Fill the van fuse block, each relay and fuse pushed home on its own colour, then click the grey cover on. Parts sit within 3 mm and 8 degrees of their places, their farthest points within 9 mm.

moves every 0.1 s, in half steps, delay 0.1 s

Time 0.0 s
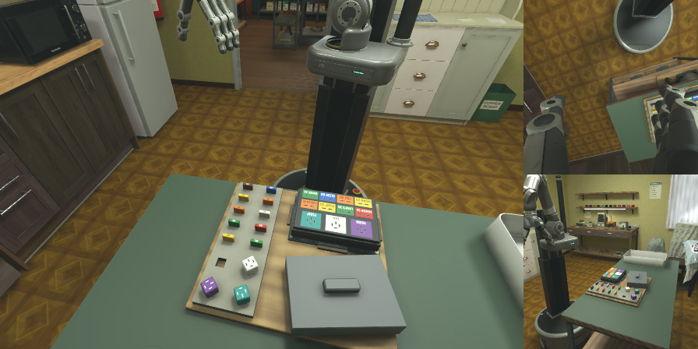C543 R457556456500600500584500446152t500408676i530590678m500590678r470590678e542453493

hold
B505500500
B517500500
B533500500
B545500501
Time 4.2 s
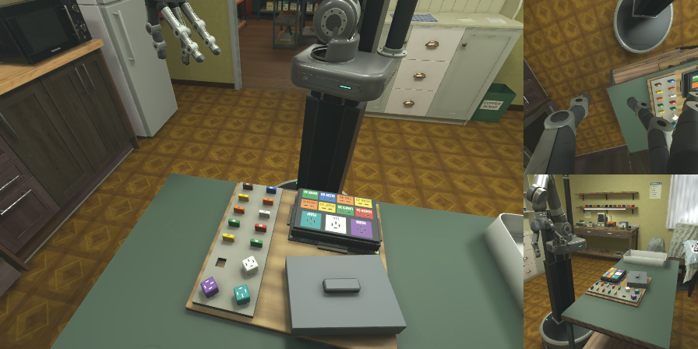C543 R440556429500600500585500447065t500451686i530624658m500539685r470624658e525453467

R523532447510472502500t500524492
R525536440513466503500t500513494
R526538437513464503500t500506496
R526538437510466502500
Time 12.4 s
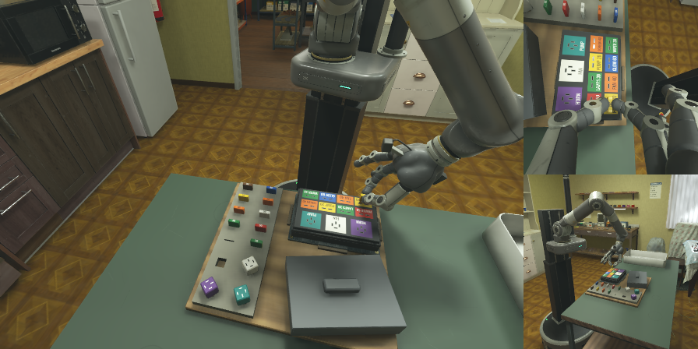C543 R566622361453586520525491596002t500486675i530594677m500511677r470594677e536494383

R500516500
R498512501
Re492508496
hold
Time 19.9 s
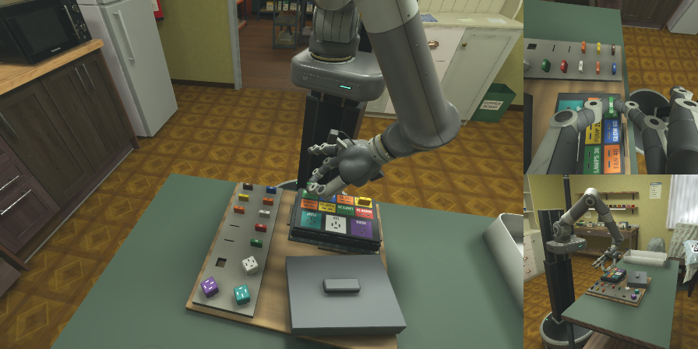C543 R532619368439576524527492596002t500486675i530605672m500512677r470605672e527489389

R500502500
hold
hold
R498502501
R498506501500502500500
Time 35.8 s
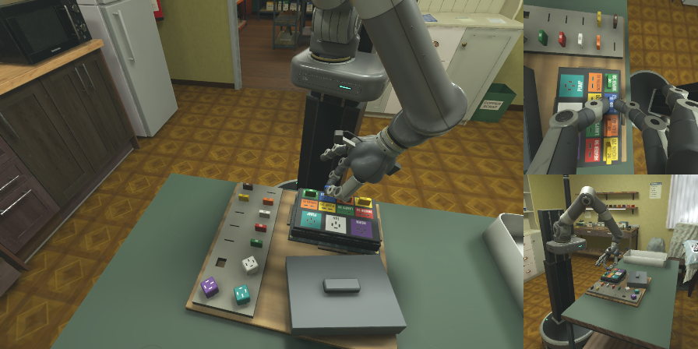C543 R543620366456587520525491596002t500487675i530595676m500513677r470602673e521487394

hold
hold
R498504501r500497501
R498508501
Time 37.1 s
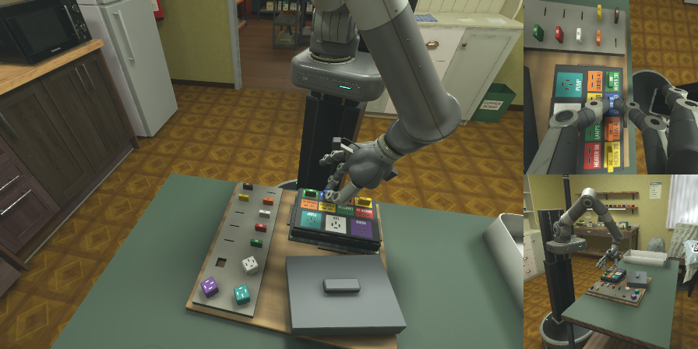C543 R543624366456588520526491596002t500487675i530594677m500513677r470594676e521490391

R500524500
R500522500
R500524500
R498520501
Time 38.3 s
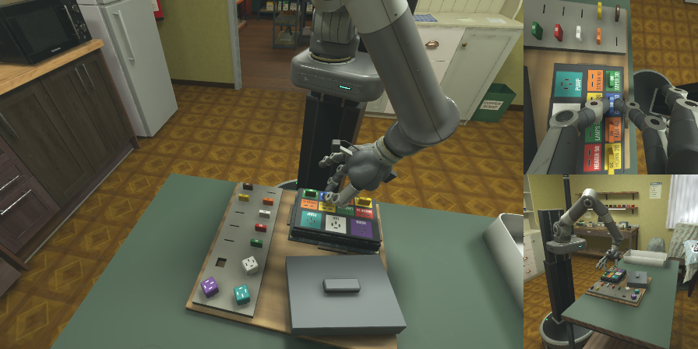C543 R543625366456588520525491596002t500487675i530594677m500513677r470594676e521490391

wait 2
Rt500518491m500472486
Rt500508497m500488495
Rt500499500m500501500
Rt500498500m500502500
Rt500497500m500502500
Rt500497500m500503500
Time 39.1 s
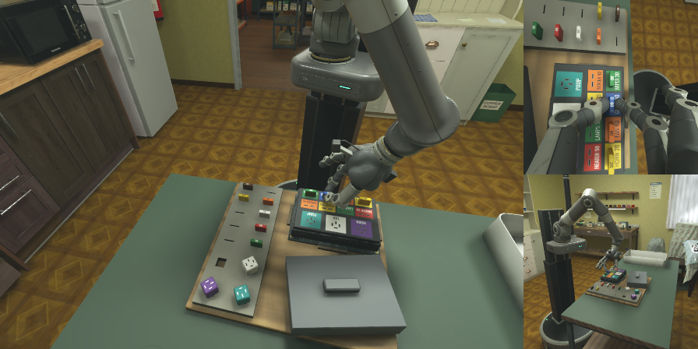C543 R543625365456588520525491596007t500485675i530594677m500516678r470594676e521490391

Rt500497500
Rm500501500
R500498500t500498500
R498478501
R496452501t500498500i500510495r500510495
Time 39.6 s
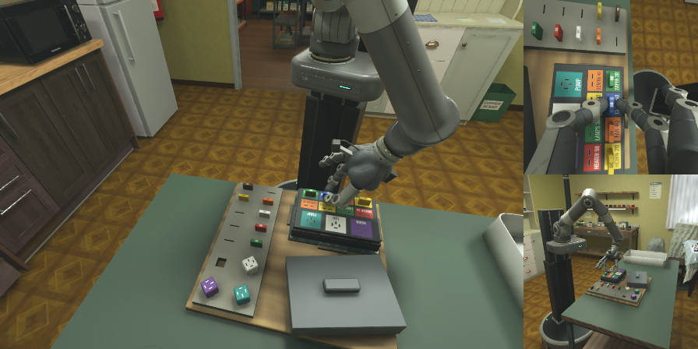C543 R543625366456588520525491596012t500483675i530594677m500518678r470594676e521490391

R466450502t500498500i500517491r500517491
R429466505500500497500i500521487m500501500r500517491
R406486505t500498500i500519487r500516490e453478550
R399500506i500513490r500514489e451490541
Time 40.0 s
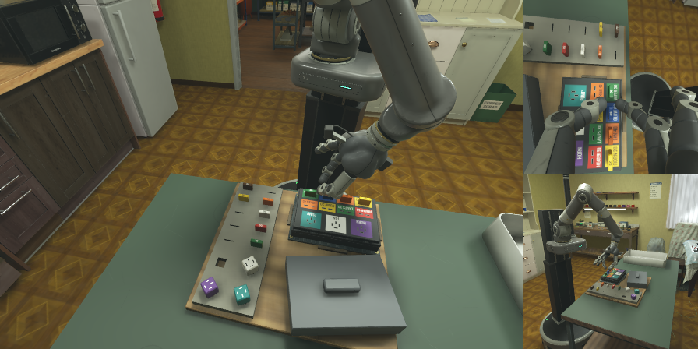C543 R535616366457588520525491596014t500481675i530609669m500518678r470608669e518482400

R400512508499500498500i500510492r500512491
R401518506499500498500
R414530506499500498500r500504497
R433542504499500498500r500501499
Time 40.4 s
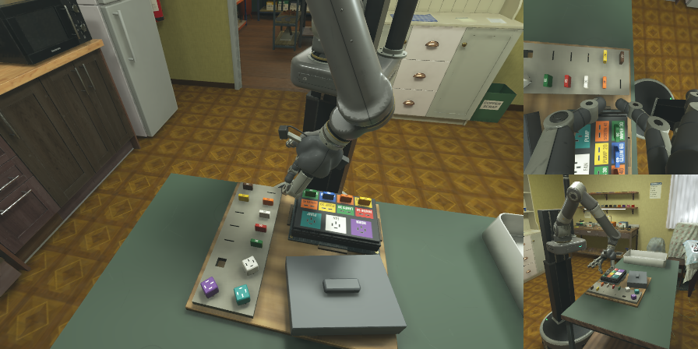C543 R513618368459589519525491596016t500480675i530623658m500518678r470623658e508481408

R460550502
R484550500t500500501
R500542500e486532477
R501530502
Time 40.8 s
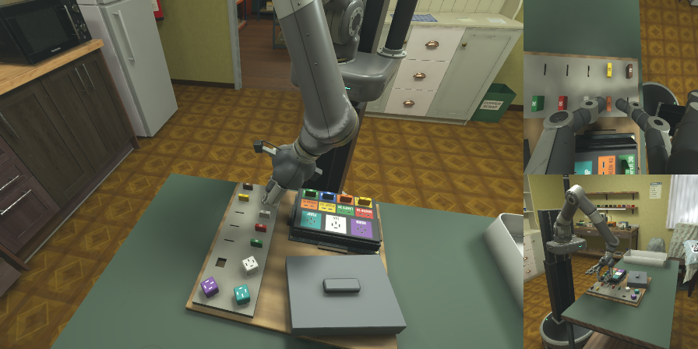C543 R503627368460589519525490596016t500480675i530624658m500519678r470624658e503487406

R500516500
hold
hold
R501500502
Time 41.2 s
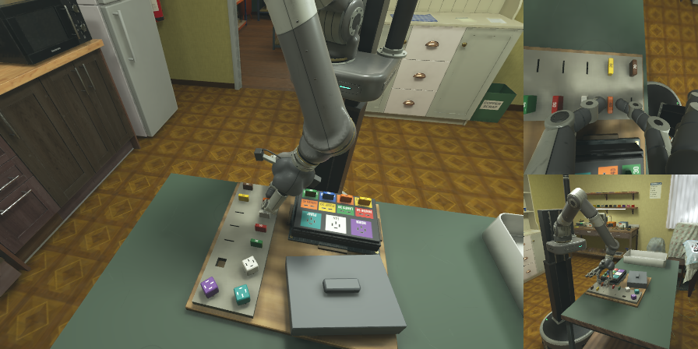C543 R503633368459589519525491596016t500479676i530624658m500519678r470624657e501490403

Rt500503500m500498500
R500500500t500506500m500495500
hold
R502500499500502500500t500506500m500495500
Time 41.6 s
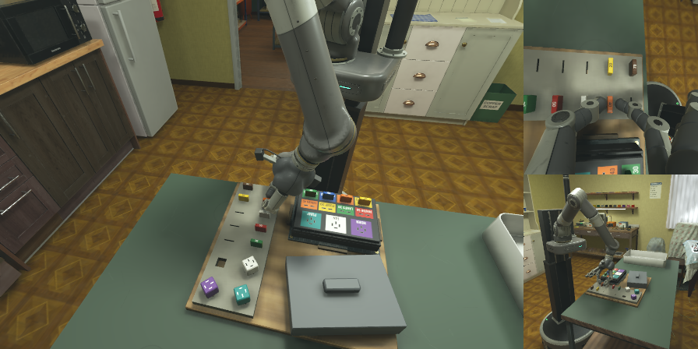C543 R503633368459589519525491596012t500481676i530624658m500517678r470624657e501490403

Rt500506500m500495500
R500500500t500503498m500496498
R498498501t500511495i500496504m500483492r500495504
R498478501t500518490i500493506m500471484r500493506
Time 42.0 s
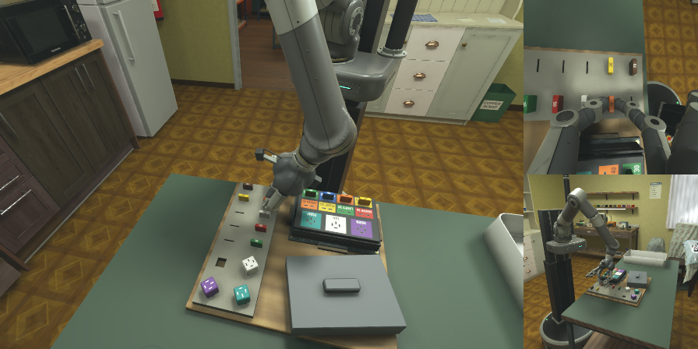C543 R503633368459589519526491596005t500486677i530624658m500514679r470624657e501490403

R502452499t500522489i500493506m500467482r500493506
R513430497i500492506r500492506
R528420493i500492506r500492506e525452534
R553434482i500492506r500492506
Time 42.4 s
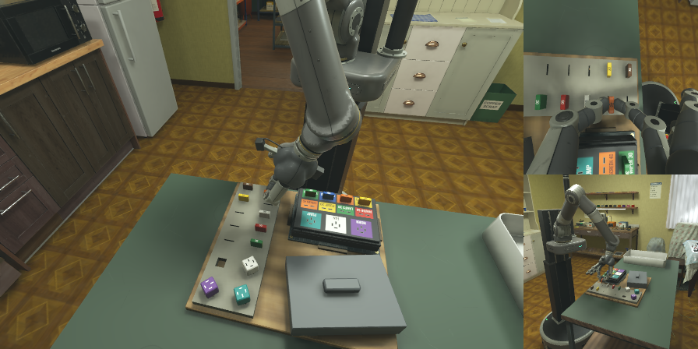C543 R504623368459589519526491596002t500487675i530617664m500513677r470617663e504483408

R578460475i500492505r500492505
R587484470i500492505r500492505
R582498471r500492505
R563512479i500494504r500492505
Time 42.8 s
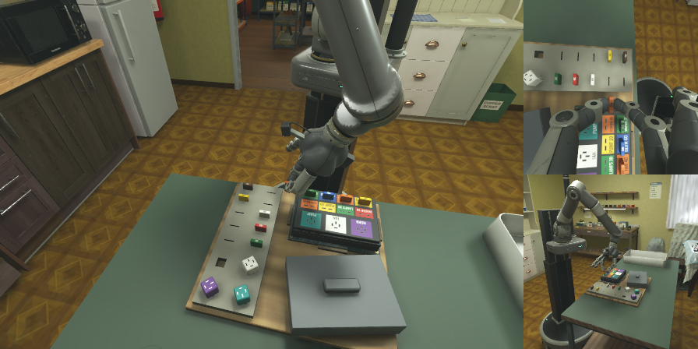C543 R519613363459589519526491596002t500487675i530607670m500513677r470607670e512479407

R541526487e508528465
R520530493e497528474
R509528498i500499500r500499500
R501518502i500501499
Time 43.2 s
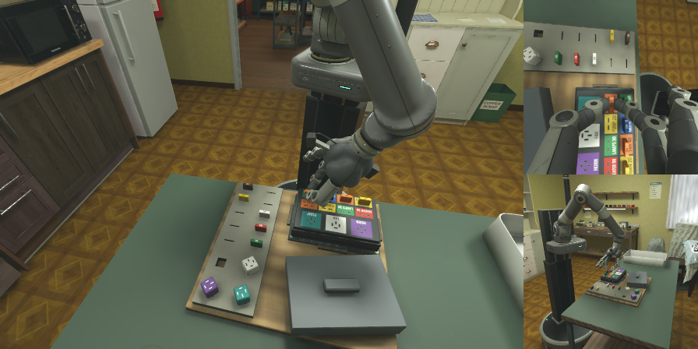C543 R529617359459589520526491596002t500487675i530602674m500513677r470600675e515485399

hold
R498502501i500498501r500498501
hold
R500500500
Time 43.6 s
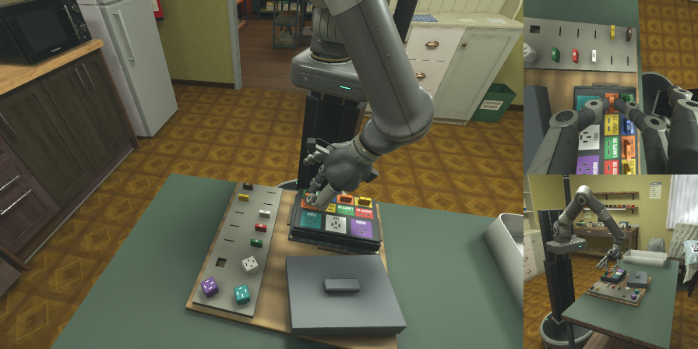C543 R530620359459589519526491596002t500487675i530602673m500513677r470599675e515486398

hold
R500500500500498500500
R500502500
R498506501
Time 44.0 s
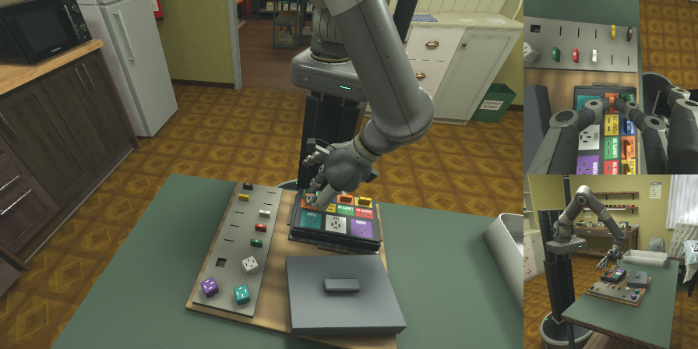C543 R530620359459589519525491596002t500487675i530599675m500513677r470597676e515486398

R498510501
R500512500
R500514500
R500514500
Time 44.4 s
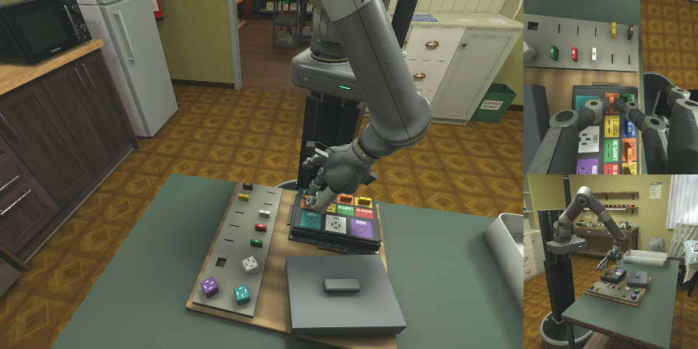C543 R530623359459589519525491596002t500487675i530599675m500513677r470597676e514487397

R500510500
hold
hold
R500510500
R500520500
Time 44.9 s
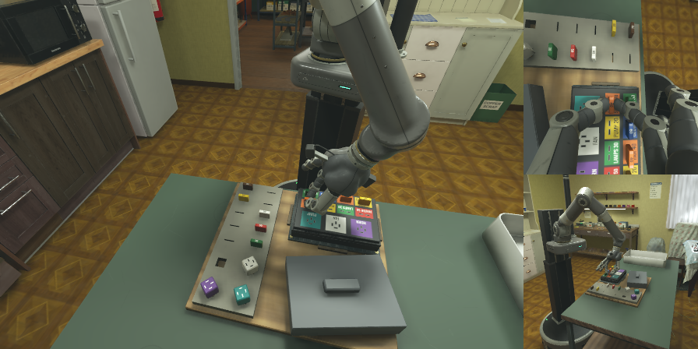C543 R530624359459589519525491596002t500487675i530599675m500513677r470597676e514489396

R500524500
R500522500
R500524500
R500522500
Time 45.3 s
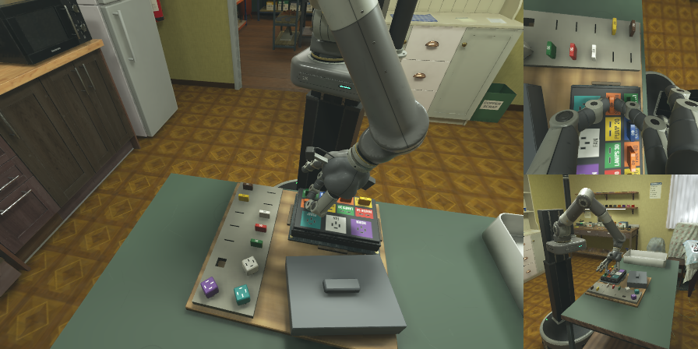C543 R530626359459589519525491596002t500488675i530599675m500513677r470597676e515490394

R500510503
R500498503
R500496500
hold
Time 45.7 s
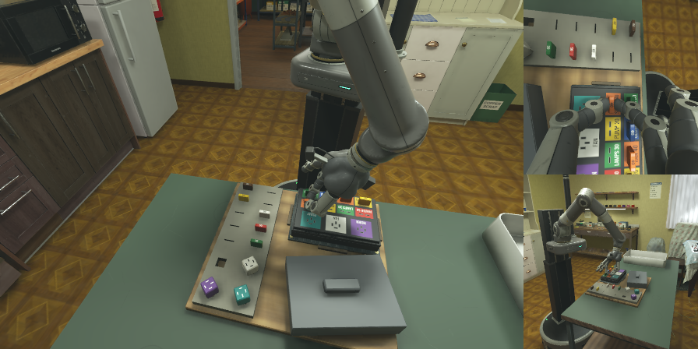C543 R530625359459589519525491596002t500487675i530599675m500513677r470597676e515489395

hold
R500498500
Rt500511495m500483493
Rt500501500m500499500
Rt500498500m500501500
Rt500497500m500502500
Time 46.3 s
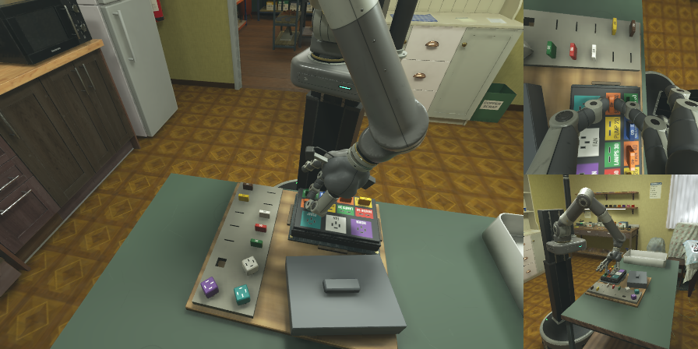C543 R530625359459589519525491596004t500486675i530599675m500513678r470597676e515489395

Rt500497499m500503499
hold
Rt500498500m500503500
hold
R501488502
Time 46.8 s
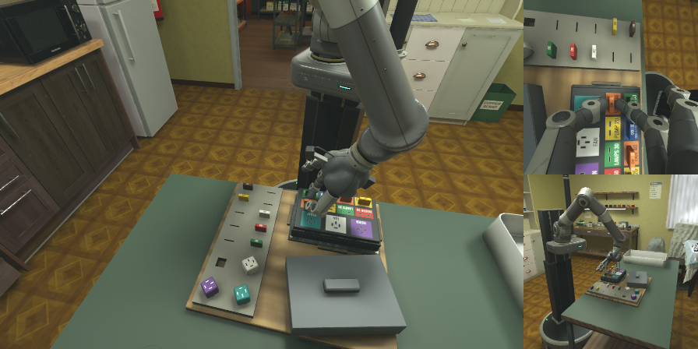C543 R530625359459589519525491596010t500483675i530599675m500516677r470597676e515489395

R498464501m500503501
R482454494t500498500i500506497m500501500r500507497e493472529
R453460481i500514491r500516491e480482529
R428478469t500497500i500519487m500500501r500520487
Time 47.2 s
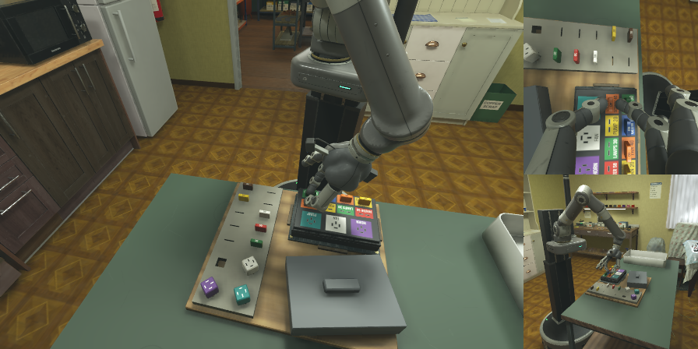C543 R529620359459589519525491596012t500482675i530599675m500518677r470597676e515485399

R417496462i500517488r500516489
R415510464i500513490r500513490
R417518465r500508493
R426530470i500503497r500505495
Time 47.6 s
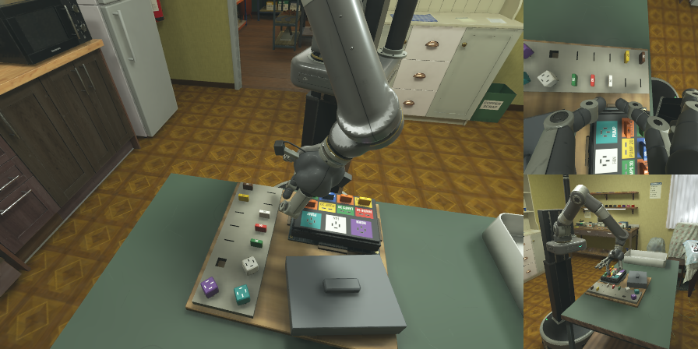C543 R511617351460589519525491596015t500480675i530621660m500518678r470619662e509486402

R445542478i500503497r500503497
R467548486r500505496e477540482
R488548495i500505496r500505496
R500542500r500505496
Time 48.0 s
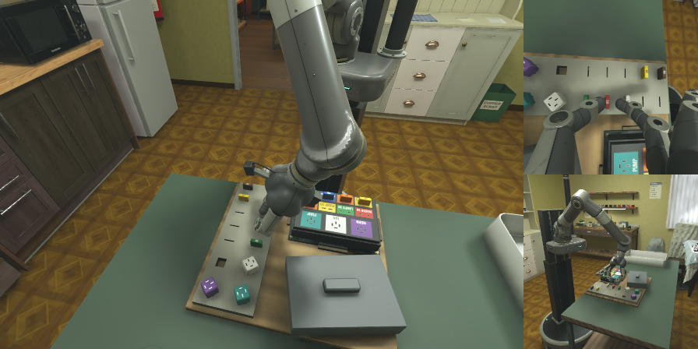C543 R498625346459589520525490596015t500479675i530621660m500518678r470621661e504494399

R503532500i500503497r500501499
R500518500
R498506501
R500500500
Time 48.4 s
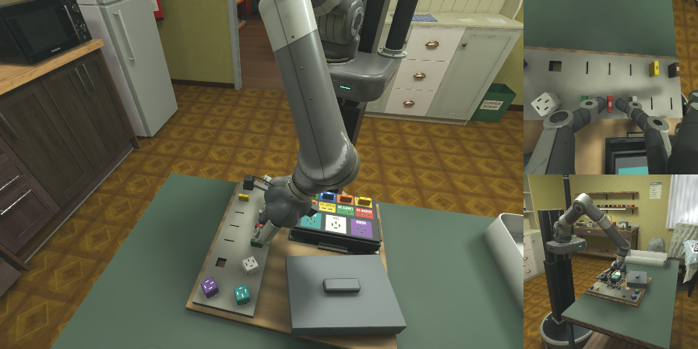C543 R498632346459589519525491596015t500479675i530625657m500518678r470624657e503498396

hold
hold
R500500500500502500500t500504501m500494500
hold
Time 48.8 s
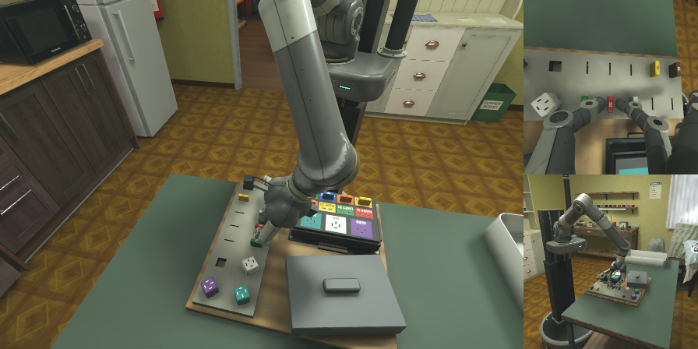C543 R498633346459589519525491596015t500479675i530625657m500518678r470624657e503498396

hold
Rt500505500m500494500
Rt500506500m500494500
R500496500t500508496i500497503m500487494r500498502
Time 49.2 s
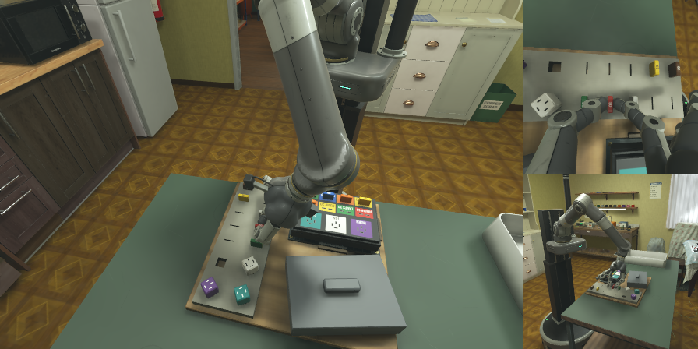C543 R498633346459589519526491596006t500483676i530625657m500513679r470624657e503498396

R500472500t500516492i500493506m500475486r500495505
R504444502t500522488m500466479r500493506
R521424503i500492506r500492507
R539422504i500492506m500467481r500492506e522452526
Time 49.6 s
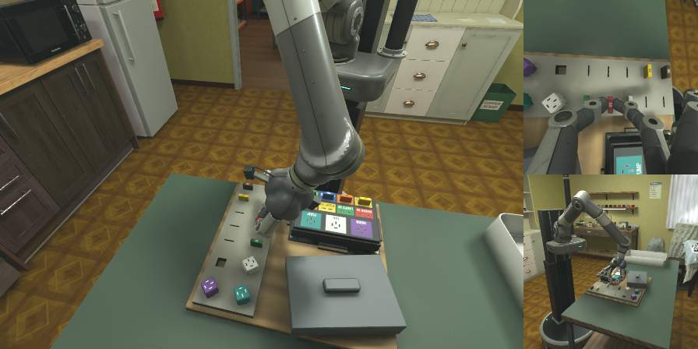C543 R499626346459589519526491596002t500485675i530620661m500511678r470620661e504494398

R569444505t500522490i500492506r500492506e527468511
R593472509i500492505r500493505e535482492
R604488507i500492505e540492480
R606494508i500492505e539500475
